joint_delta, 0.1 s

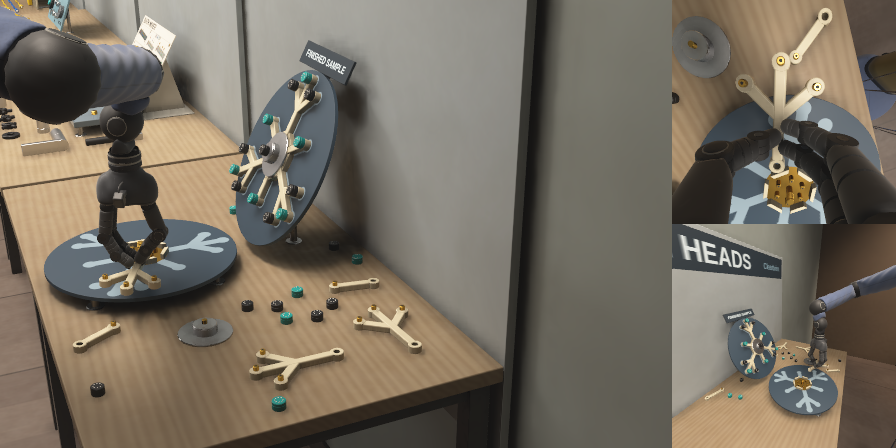R joints 5 78 -27 124 -78 -21 0, 435 -513 101, -1 3 -100, -57 82 3, 0, tips 0 -15 174, 15 5 176, -15 3 175. Torso joints 897. Base. Camera -594 -1781 822, 73 56 -39, 60 -80 -2

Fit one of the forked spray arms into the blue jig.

R544456488500439484548500t500520489i500484492m500485492 B500500500
